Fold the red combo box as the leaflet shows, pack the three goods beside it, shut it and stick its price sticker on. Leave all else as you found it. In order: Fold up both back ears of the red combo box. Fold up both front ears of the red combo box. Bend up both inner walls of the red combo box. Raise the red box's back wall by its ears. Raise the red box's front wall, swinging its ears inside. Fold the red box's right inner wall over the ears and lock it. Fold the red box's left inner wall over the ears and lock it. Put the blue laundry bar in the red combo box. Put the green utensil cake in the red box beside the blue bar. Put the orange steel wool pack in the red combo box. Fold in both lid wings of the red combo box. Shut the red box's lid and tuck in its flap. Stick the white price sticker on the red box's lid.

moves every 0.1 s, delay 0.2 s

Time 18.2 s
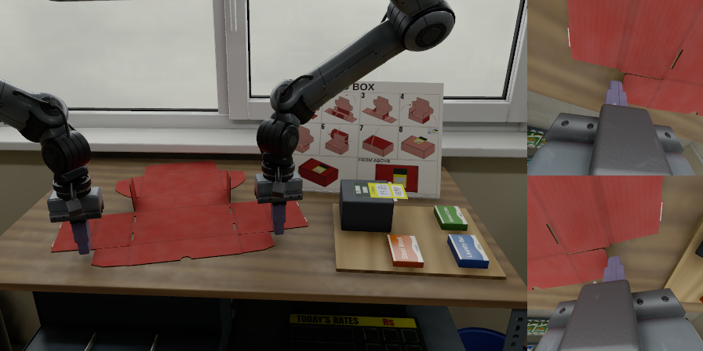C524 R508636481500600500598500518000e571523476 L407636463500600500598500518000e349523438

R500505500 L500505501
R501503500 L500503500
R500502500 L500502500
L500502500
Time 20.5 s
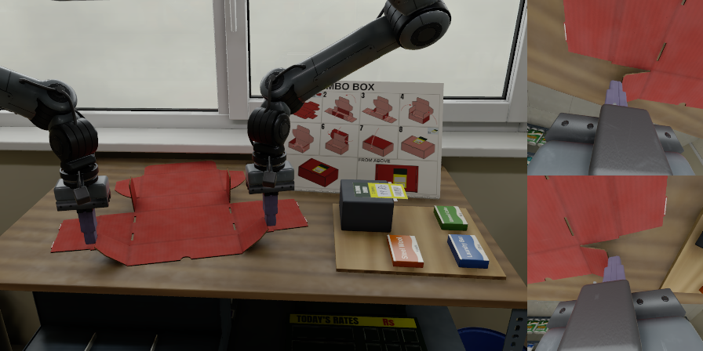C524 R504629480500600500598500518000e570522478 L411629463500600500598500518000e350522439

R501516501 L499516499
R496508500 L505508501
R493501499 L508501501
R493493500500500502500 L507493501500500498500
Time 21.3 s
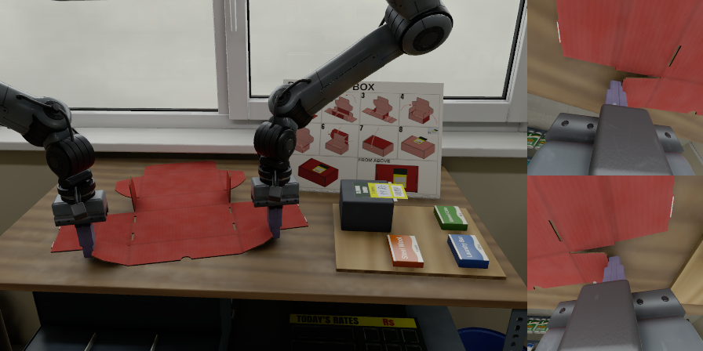C524 R505636480498600500598502518000e571524475 L410636463502600500598498518000e350524437

R475482496499500508500e501496504 L525482504501500492500
R472487496499500507500 L528487504501500492500
R473491496499500507500 L528491504501500493500
R475496496499500506500 L525496503501500494500
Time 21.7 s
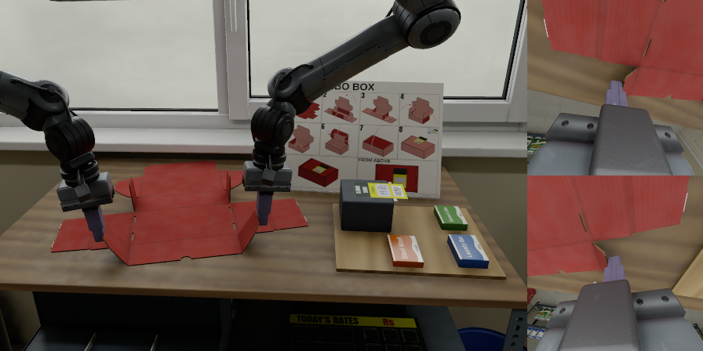C524 R496627478486599498597514518000e572522477 L420627464514599502597486518000e348522437

R478502496499500505500 L523502503501500495500
R478507497499500504500 L521507504501500496500e511507506
R479510497500500503500 L521510504
R482513497500500502500 L517513503500500498500
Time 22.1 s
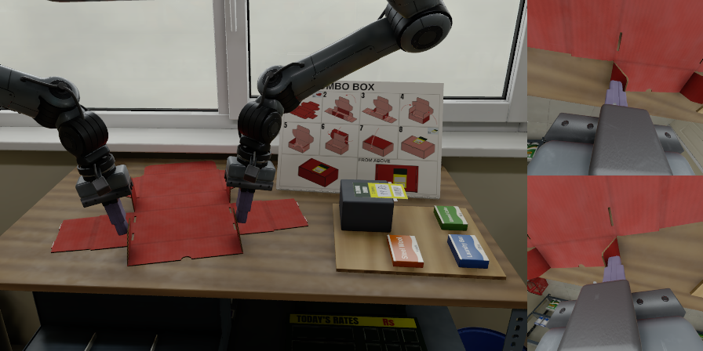C524 R486626477479598496596522518000e570524477 L429626466521598504596478518000e351524438

R486515497500500502500 L515515502500500497500
R489516498500500501500 L511516501500500499500
R492515498500500498500 L508515500500500502500
R496513499500500495500e482506504 L505512500499500505500
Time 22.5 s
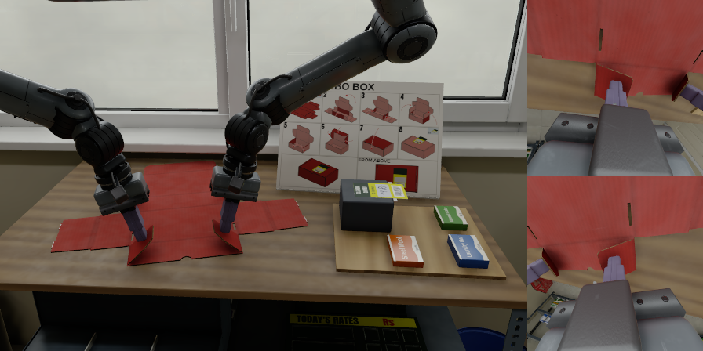C524 R478631475475597496595525517000e564529476 L437631468525597504595475517000e357528440

R497510499501500493500 L503510500499500508500
R499506501502500492500 L501507501499500508500
R499504500501500493500 L500505500499500507500
hold
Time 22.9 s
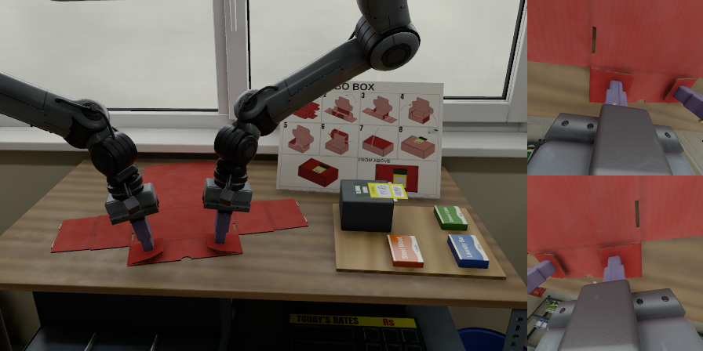C524 R476637475482598496597519518000e556532476 L440637468518598503597482518000e364532443

R500503500 L500503500500500500500
R502496500499500505500 L498496500501500495500
R506487501499500509500 L494487499501500492500
R512480502 L488480498501500494500e474485494
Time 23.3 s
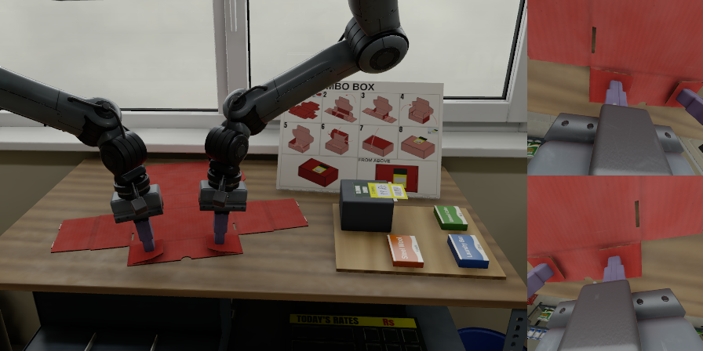C524 R476637475488599498598512518000e552533477 L440637468512599502598488518000e367533444

R516479503 L484479498
R521483504500500499500 L478483497500500501500
R525488504500500497500e516486502 L475488496499500504500
R527494504501500494500e510489504 L473494496499500506500
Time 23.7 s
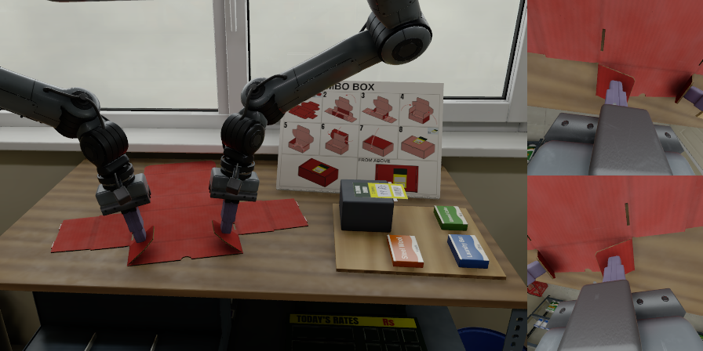C524 R480630475480598497596520518000e563528477 L435630467520598504596480518000e356528441

R529498506501500491500 L471498498499500508500
R531501512501500490500 L466501503498500510500
R534503522502500489500 L461503511498500511500
R536505530501500492500 L458505519499500508500e494489505
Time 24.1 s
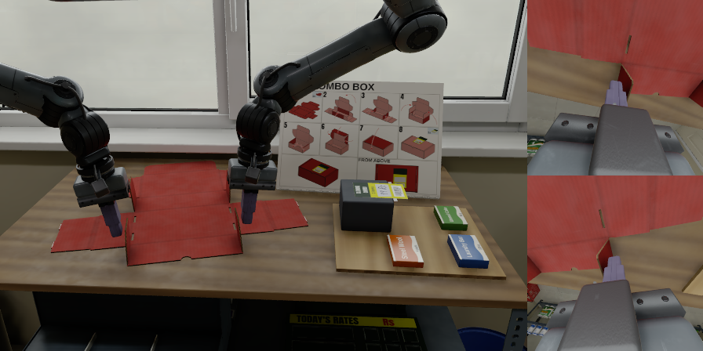C524 R492626478489599498598512518000e569523478 L423626465512599502598488518000e351524439

R535506533 L457506522e490486502
R535507536500500499500 L456507523500500501500e488487499
R535507536 L456507523
R533507536 L457506524
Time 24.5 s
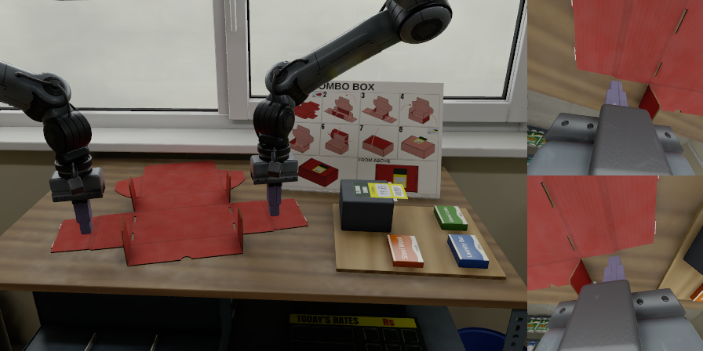C524 R507628490499600500598501518000e572519479 L405628472501600500598499518000e348519441

R532508534 L460507524500500500500
R523512526e498497505 L470513518
R513517516e492502505 L482517511
R506516507 L493516505
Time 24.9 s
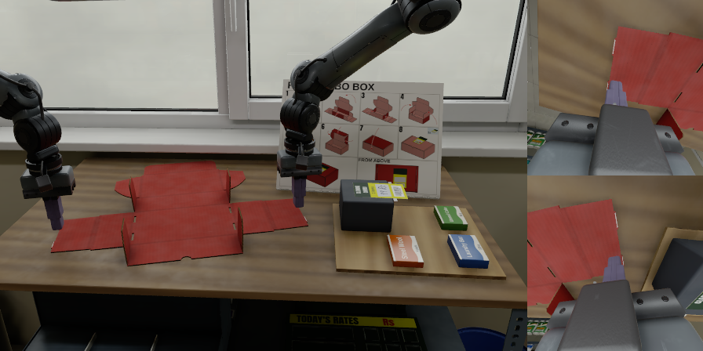C524 R522632507500600499598500518000e575516480 L385631482500600500598500518000e344515440

R502512501 L498512501
R500508499 L501508499
R499505500 L500505500
R500503501 L500503500
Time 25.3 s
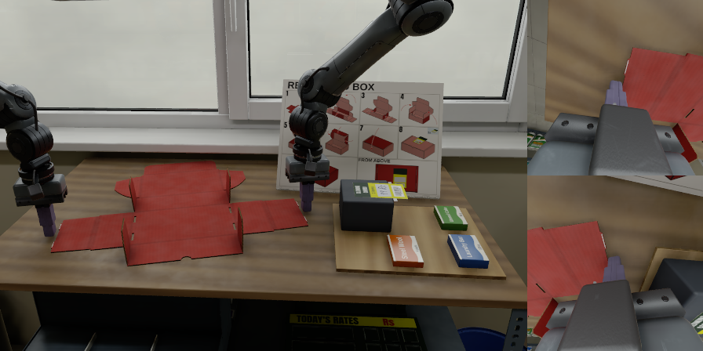C524 R526638511500600499598500518000e572517481 L380638485500600500598500518000e347517441

R500502500 L500502500
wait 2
R498501501 L502501500
R496501501 L504501500
R493501501 L507501500
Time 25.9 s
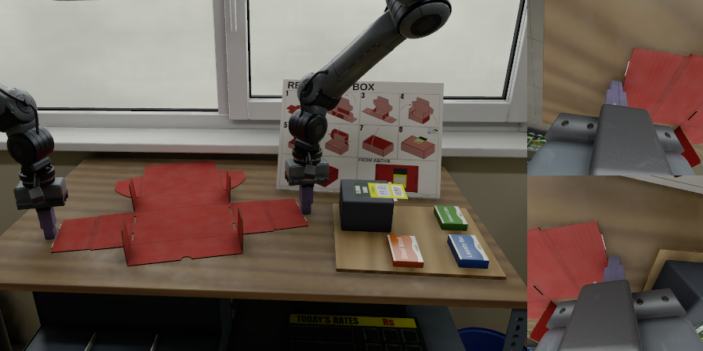C524 R525639511500600500598500518000e571518481 L380639485500600500598500518000e347518441

R491500501 L509500500
R495497499 L507497500
R495494499 L507493501
R494489499 L507489502
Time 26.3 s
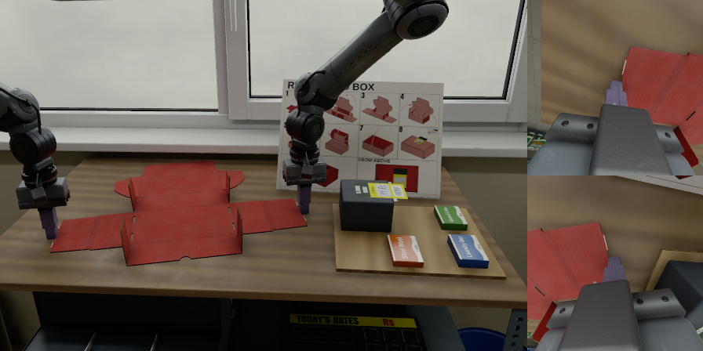C524 R524639511501600500598499518000e570518482 L381639485499600500598501518000e348518442

R492486500 L507486502
R490484500 L509484502
R488483499 L511483502e496492503
R487484498 L513484503
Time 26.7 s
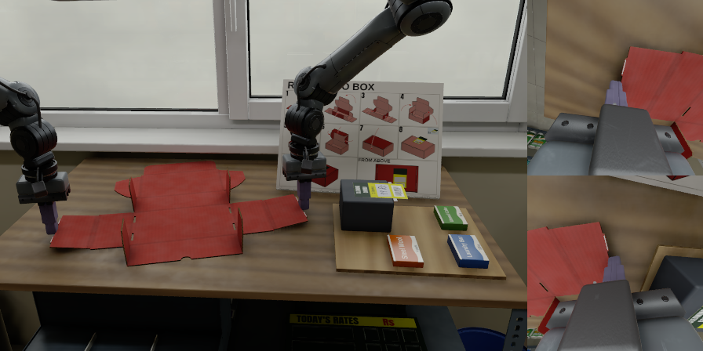C524 R524635511501600500598499518000e572517482 L382635485499600500598501518000e346517441

R487486498 L513486503
R494493499 L505493501
R503502501 L496502499
R510515502 L490516498
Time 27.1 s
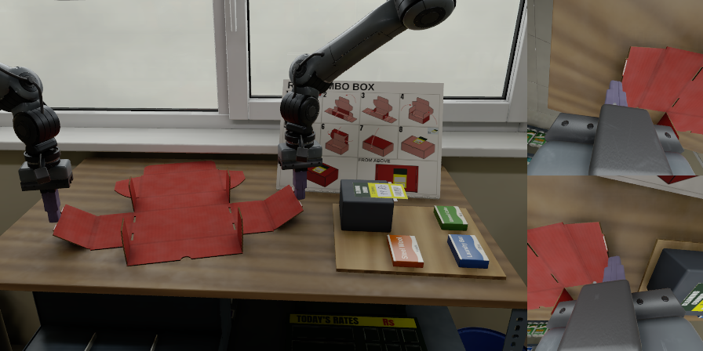C524 R521628511501600500598499518000e573514483 L385628485499600500598501518000e344514442

R512525502 L489526498
R507525500 L493525498
R502518500e492506501 L498517500
R496508500 L504508501
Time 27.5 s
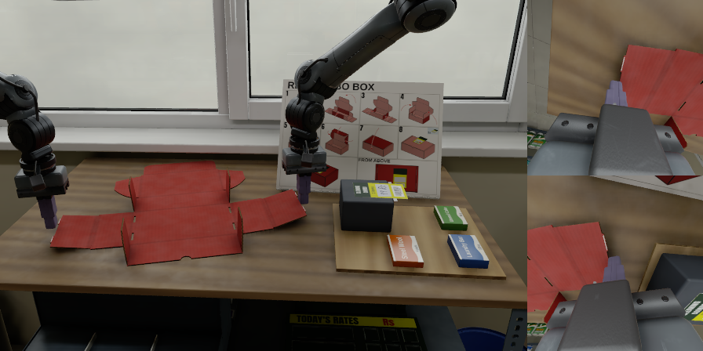C524 R524634512500600499598500518000e573516481 L381634485500600500598500518000e345516441

R493499500 L507500502
R492491499500500502500 L508492501500500498500
R490485499500499504500 L510485502501500496500
R486480498499500506500 L514480502501500494500
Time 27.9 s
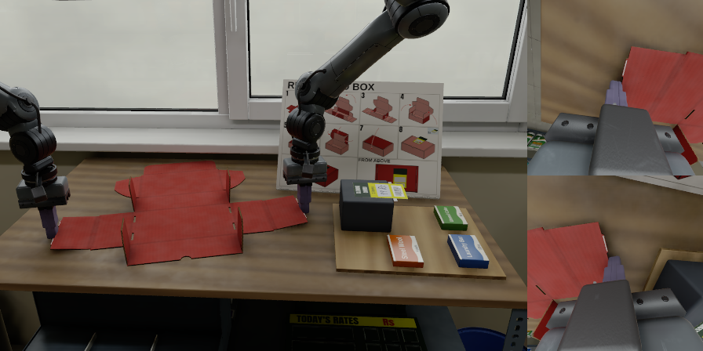C524 R524639511500600500598500518000e570518482 L382639485500600500598500518000e347518441

R481478497499500508500 L519478503501500492500e490489499
R475479496499500509500 L526478504501500491500
R469481495499500509500 L531480505502500491500
R465486494499500509500 L535486506502500491500
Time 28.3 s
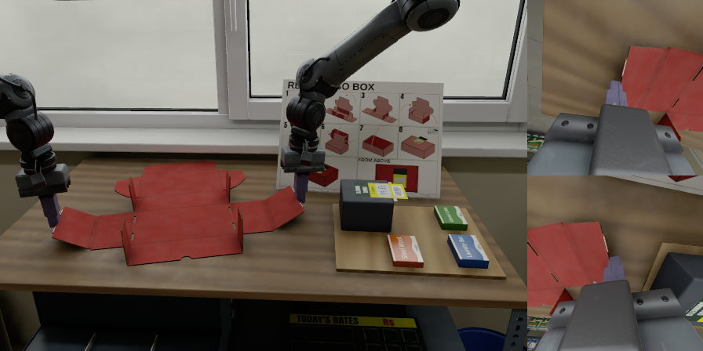C524 R521630511494600499598506518000e575514481 L385631485506600501598494518000e343514440

R467491494499500507500e493502504 L534492505501500493500
R471495495499500502500e487503508 L530495504500500498500
R474499496500500496500 L526499504499500504500
R477503497501500493500 L522502503499500507500
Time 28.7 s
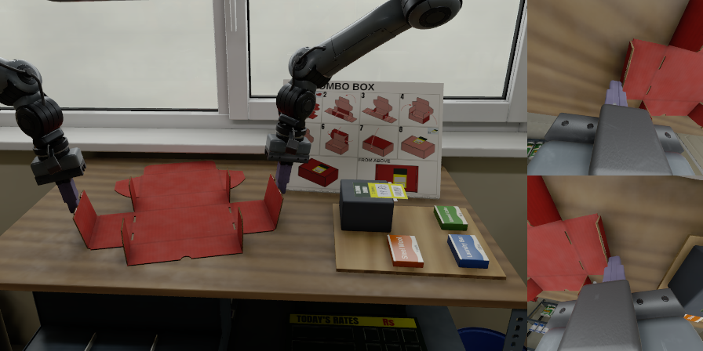C524 R508624508483598497597517518000e575514482 L398624488517599503597483518000e343513441

R484503498502500492500 L516503502499500508500
R498500499502500493500 L502500500499500507500
R512496501501500494500 L489496498499500505500
R523495503500500495500 L476495496499500505500
